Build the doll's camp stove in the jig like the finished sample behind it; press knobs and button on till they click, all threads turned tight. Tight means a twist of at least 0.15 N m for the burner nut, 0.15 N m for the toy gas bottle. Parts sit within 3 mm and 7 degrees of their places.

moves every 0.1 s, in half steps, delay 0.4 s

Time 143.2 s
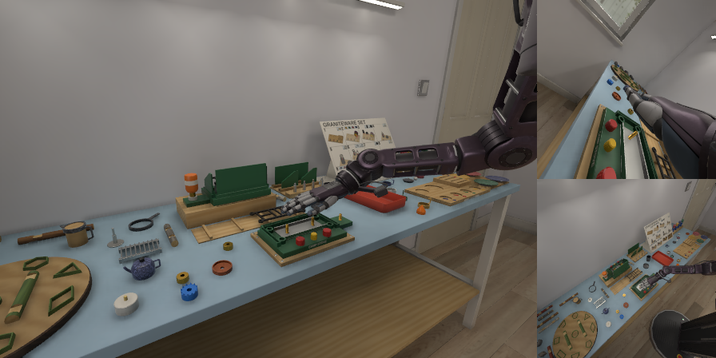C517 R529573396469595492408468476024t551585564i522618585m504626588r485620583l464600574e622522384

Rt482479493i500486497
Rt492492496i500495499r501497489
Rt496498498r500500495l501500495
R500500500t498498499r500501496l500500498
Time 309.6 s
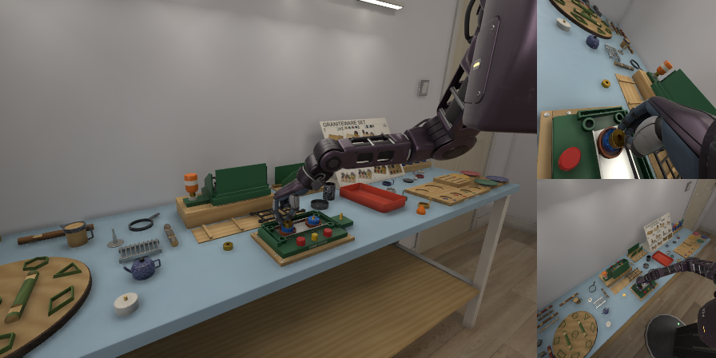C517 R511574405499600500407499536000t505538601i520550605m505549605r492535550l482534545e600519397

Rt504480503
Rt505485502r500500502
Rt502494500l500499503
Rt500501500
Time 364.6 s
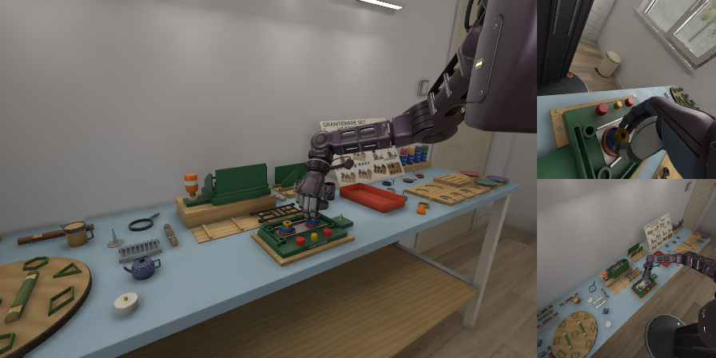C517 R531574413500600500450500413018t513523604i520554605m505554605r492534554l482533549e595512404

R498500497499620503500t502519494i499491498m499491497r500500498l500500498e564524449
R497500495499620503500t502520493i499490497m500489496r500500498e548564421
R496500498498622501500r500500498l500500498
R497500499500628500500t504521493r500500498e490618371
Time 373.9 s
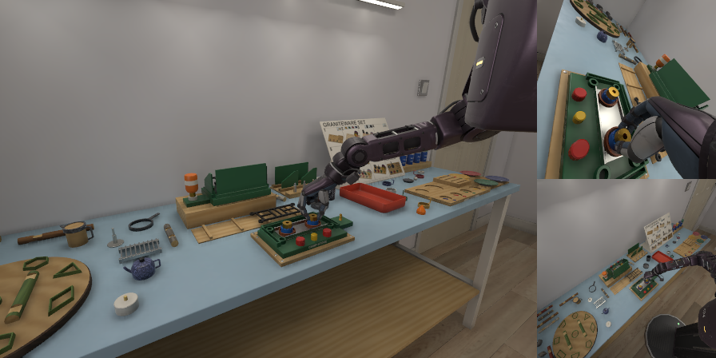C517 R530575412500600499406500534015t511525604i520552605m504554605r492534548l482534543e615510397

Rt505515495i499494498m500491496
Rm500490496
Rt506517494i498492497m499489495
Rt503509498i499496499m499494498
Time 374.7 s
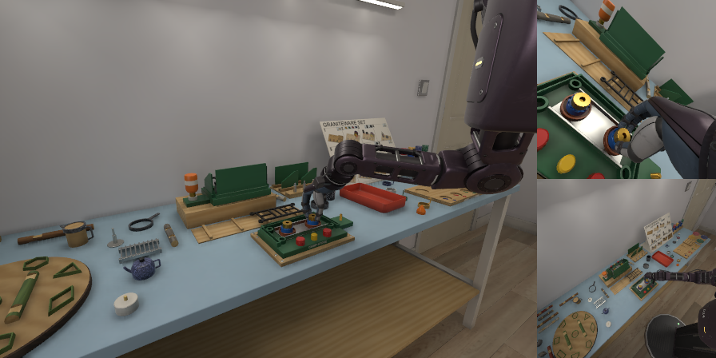C517 R530575413500600500450500587016t511525604i521552605m505555605r492536547l482535543e608532376

Rt501495500i499507500m500504500r500499504l500498504
Rm500501500r500499503l500499503
Rt501499501i499501500r500499505l501498504
R497500499500474500500i500499500r500499504l500500502
R499502498500430500500t501500500r500499504l500500502
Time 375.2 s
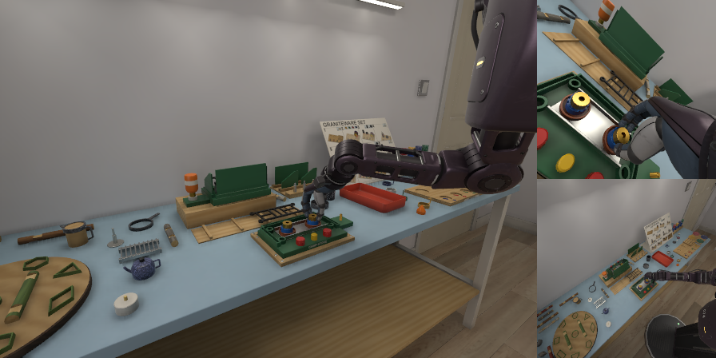C517 R531574413500600500451500587027t511520604i521558605m505561606r492536548l482535543e608532376

R501502497500390500500r500500502l500500501
R501500497499372498500r500500502l500500501
R501498497498378501500l501499502
R501496502498392501500
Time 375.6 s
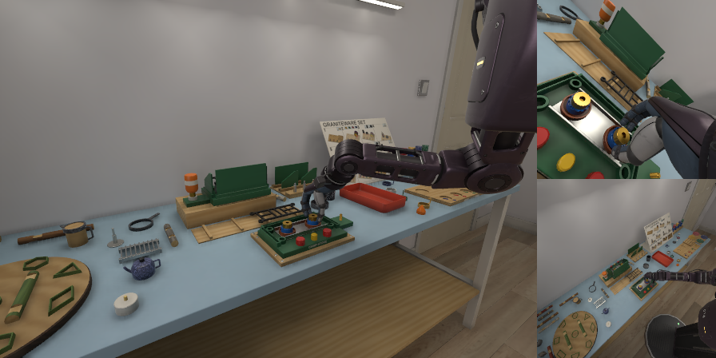C517 R530574412500600500447500585030t512518605i520561605m505561606r492534553l482533547e609531377

R502498503500406500500
R502498506500408500500
R501498502500404500500
R496496498498396501500t500505500i500495500m500494500
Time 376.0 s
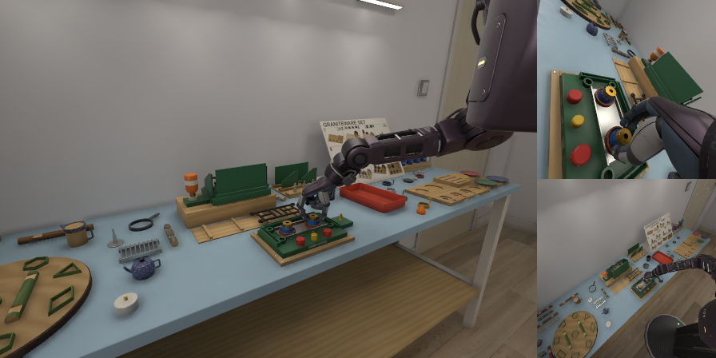C517 R531575412501600500402501518030t512518604i520561605m505561606r492534556l482533549e614506401

R497496495498384501500
R495496496498386501500i500494500m500494500
R498498497498420501500t500504500i500495500m500496499
Rt501500500i500499500m500498499
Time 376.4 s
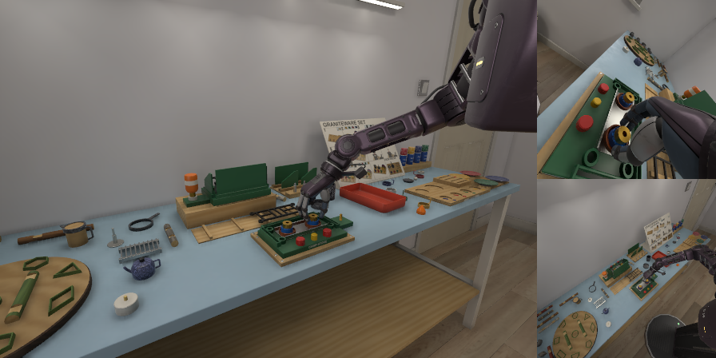C517 R531575413502600501406502467030t512518604i520560605m505561606r492534556l482533550e609502406

R501500497500492500500t501512497i499495498m500494497r500500498l500500499
R501500497502510499500t502522493i498491497m500491496l500500498
R501500497502552499500t503525491i498489496m500489495r500500497
R501500497502592499500l501500498
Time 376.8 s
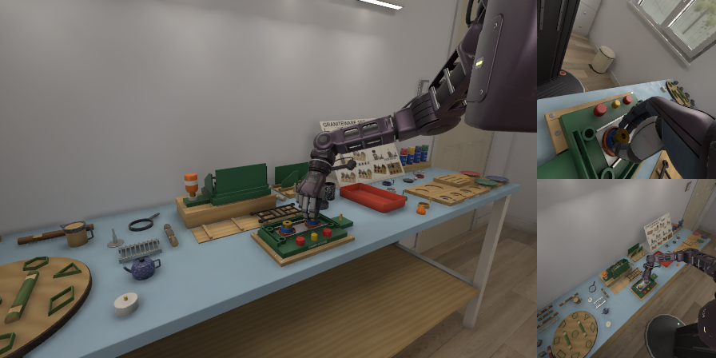C517 R531574413500600500447500415020t512521605i520554606m505555606r492534556l482533550e596508407

R501498497501612502500t505526490i499489496m499489495r500500498l501500498e580462496
R500498500501608502500t508527489i498489496m499487494r500500498
R499498498500600500500t510526489m499486494r500500498l500500498e550472495
R496500498498596501500m499484493r500500498l500500498e545510474
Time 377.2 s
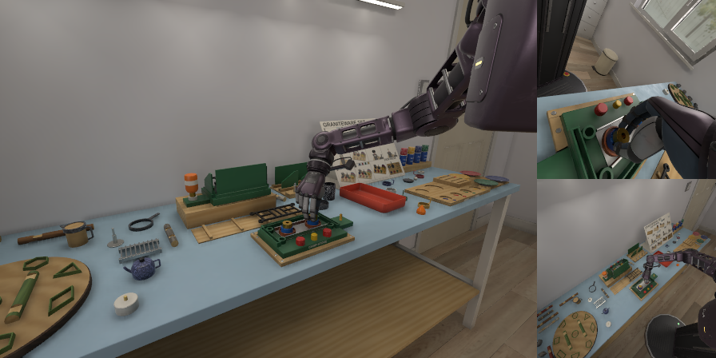C517 R531575413501600500441500419017t511523604i520553605m505553605r492534554l482533548e597508406

R494498499499594503500t509524490m498482493r500500498e543552446
R494500499499602503500
R497500502500616500500t512524491i499494498m497483493r500500498l500501499e515618391
R499498506502598499500t514523492i499496499m498485494l500501499
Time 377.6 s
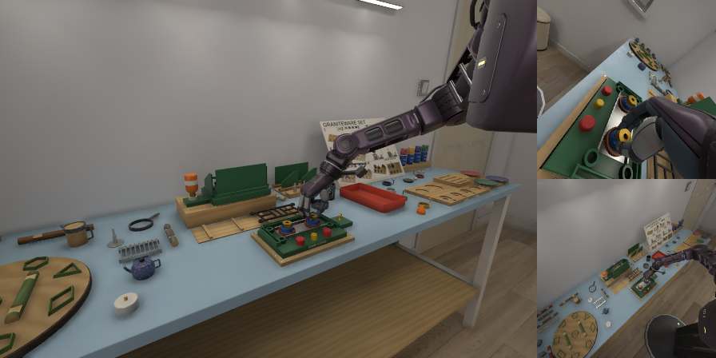C517 R531575412501600500403501475015t509526603i520551604m507556605r492534552l483533546e610502406

R502498506502558499500t514521492i500497499m498487494r499501498l500501499
R506500508503520498500t504513495i500501500m499487495l500501499
Rt495500500i500501500m499491496
Rt492499501i500496499m500490497r500501499l500501499
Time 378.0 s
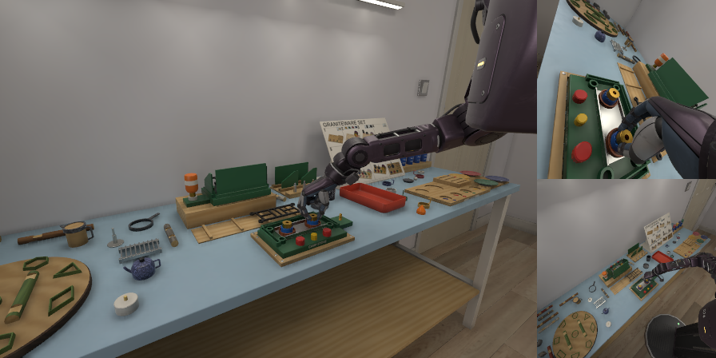C517 R530575412500600499407500536014t507525603i519549604m506556606r492533550l483533545e616515393

R503504498t492500501m500489497
R495504489m499490497r500501499
R488504482t493499501r500501500
R490504482t493494503i500502501m500496498r500500501l500500501
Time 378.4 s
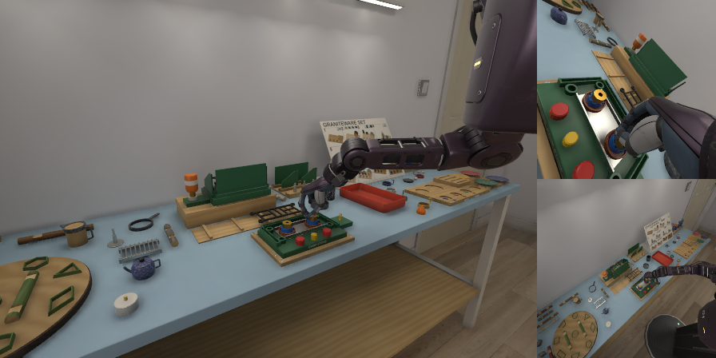C517 R529574412499600500419499559000t523539599i519549604m505554605r491534548l482534543e615523385

Rt493485504i501509501m501504499r500499505l500499503
Rt495481503i501513501m501510500r500499507l500499505
Rt496482503i500511501m500510501r500499506
Rt499490501m500506501
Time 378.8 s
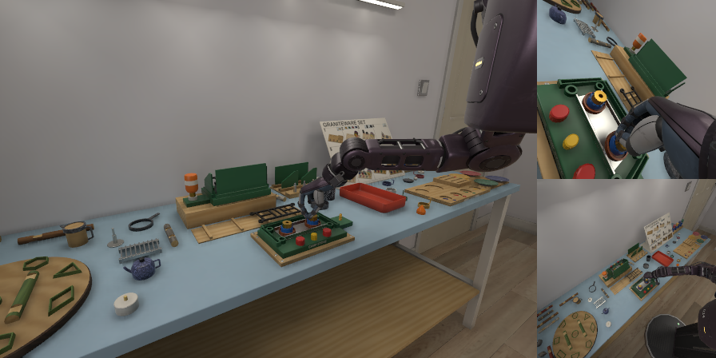C517 R528574411499600500420499559000t520538600i520547604m505552606r492535547l482535543e614524385

Rt500497500r500500502l500500501
Rl500500501
hold
Rl500500501
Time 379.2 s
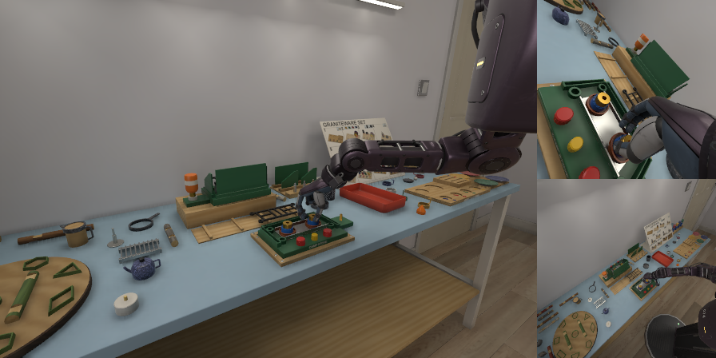C517 R528574410500600500419500559025t513521604i520558605m506559605r492534553l482534547e613525384

Rl501499502
hold
Rl500499501
hold
R500500500500486500500
R504502502500444500500
R507502507499404498500l501500500
R512500514500396500500
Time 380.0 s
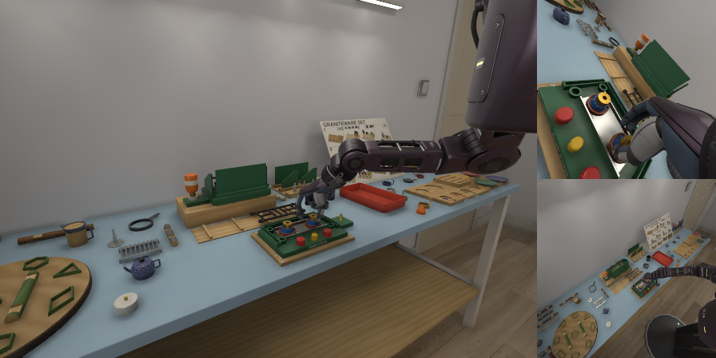C517 R528574410500600500419500559029t513518604i520560605m505561606r492534555l482533550e613525384

R514496517500406500500
R512498514500412500500
R506496508500406500500
R500498500498400501500
